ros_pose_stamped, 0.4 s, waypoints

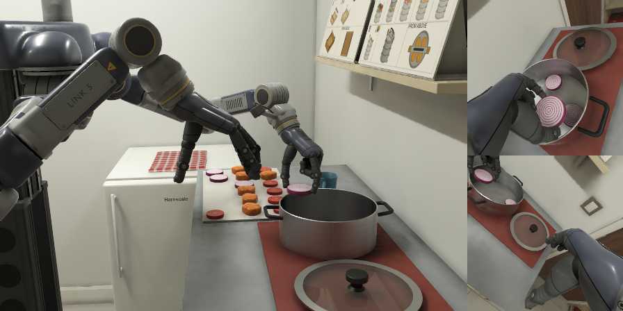R 358 -333 271, 0 0 -100, 99 17 0, 96, tips 15 -12 123, 21 106 124, 4 106 125, -13 107 122, -28 104 102. L 559 -1 134, -11 -13 -98, -77 63 1, 39, tips 16 -10 124, 15 -83 125, 6 -44 67, -10 -41 60, -21 -40 55. Base. Camera 358 -1072 490, 4 97 -25, 100 -5 -2
right_pose: {position: {x: 0.3579, y: -0.3329, z: 0.2714}, orientation: {x: 0.643, y: 0.766, z: 0.000, w: 0.001}}
right_gripper: {position: 0.0960}
right_thumb: {thumb_x: 0.0150, thumb_y: -0.0120, thumb_z: 0.1231}
right_index: {index_x: 0.0211, index_y: 0.1057, index_z: 0.1242}
right_middle: {middle_x: 0.0040, middle_y: 0.1063, middle_z: 0.1253}
right_ring: {ring_x: -0.0125, ring_y: 0.1067, ring_z: 0.1216}
right_little: {little_x: -0.0281, little_y: 0.1044, little_z: 0.1022}
left_pose: {position: {x: 0.5592, y: -0.0008, z: 0.1338}, orientation: {x: 0.427, y: -0.900, z: 0.035, w: 0.080}}
left_gripper: {position: 0.0388}
left_thumb: {thumb_x: 0.0163, thumb_y: -0.0097, thumb_z: 0.1244}
left_index: {index_x: 0.0153, index_y: -0.0827, index_z: 0.1254}
left_middle: {middle_x: 0.0062, middle_y: -0.0443, middle_z: 0.0669}
left_ring: {ring_x: -0.0104, ring_y: -0.0412, ring_z: 0.0602}
left_little: {little_x: -0.0214, little_y: -0.0401, little_z: 0.0546}
base: {forward: 0.0000, left: 0.0000, turn_left: 0.000}

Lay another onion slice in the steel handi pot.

right_pose: {position: {x: 0.3580, y: -0.3328, z: 0.2714}, orientation: {x: 0.644, y: 0.765, z: 0.002, w: 0.002}}
right_thumb: {thumb_x: 0.0149, thumb_y: -0.0120, thumb_z: 0.1231}
left_pose: {position: {x: 0.5820, y: -0.0769, z: 0.1317}, orientation: {x: 0.455, y: -0.886, z: 0.041, w: 0.078}}
left_gripper: {position: 0.0241}
left_thumb: {thumb_x: 0.0153, thumb_y: -0.0147, thumb_z: 0.1244}
left_index: {index_x: 0.0149, index_y: -0.0777, index_z: 0.1253}
left_middle: {middle_x: 0.0062, middle_y: -0.0444, middle_z: 0.0669}
left_ring: {ring_x: -0.0097, ring_y: -0.0409, ring_z: 0.0608}
left_little: {little_x: -0.0209, little_y: -0.0400, little_z: 0.0545}
base: {forward: -0.0002, left: 0.0003, turn_left: 0.000}
